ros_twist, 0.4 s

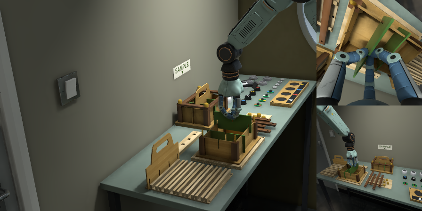R 429 -92 131, -1 -4 -100, 13 99 -4, 0, tips 0 -10 146, 6 4 146, -5 5 145. Base. Camera 14 1422 772, 40 -85 -35, -91 -40 -8

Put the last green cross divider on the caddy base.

twist: {linear: {x: 0.000, y: 0.000, z: -0.066}, angular: {x: 0.00, y: 0.00, z: 0.00}}
gripper: {position: 0.003}
thumb: {thumb_x: -0.003, thumb_y: 0.001, thumb_z: -0.001}
index: {index_x: 0.003, index_y: -0.001, index_z: 0.003}
middle: {middle_x: 0.000, middle_y: 0.000, middle_z: 0.000}
cmd_vel: {linear: {x: 0.000, y: 0.000}, angular: {z: 0.000}}
